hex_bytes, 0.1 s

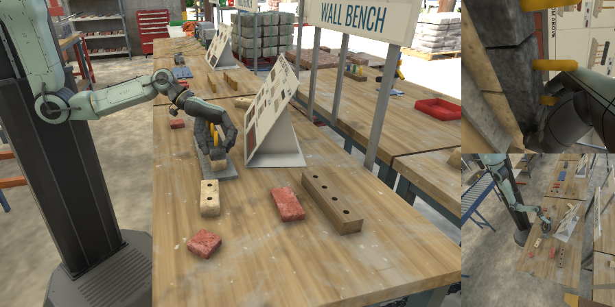R -58 423 787, 16 68 -72, 98 0 22, 43, tips 19 24 149, 27 85 150, 5 86 150, -17 77 145. Base. Camera 1359, -2 49 87, 100 4 0

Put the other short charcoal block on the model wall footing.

7F58047FB8008008009DE80080080080080080080080080080080E801800800800
